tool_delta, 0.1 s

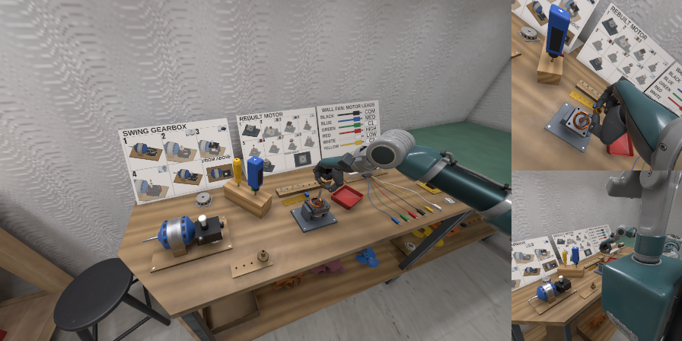R 216 371 419, -11 99 -1, -41 -4 91, 2, tips 18 34 106, 18 58 108, 6 44 67, -10 41 59, -22 41 54. Base. Head -9 36. Camera 1363, 0 59 81, 100 0 0

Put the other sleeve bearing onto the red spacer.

R501500503500500500498t500501499i501497498m500500500r500500501l500500500 B500500500
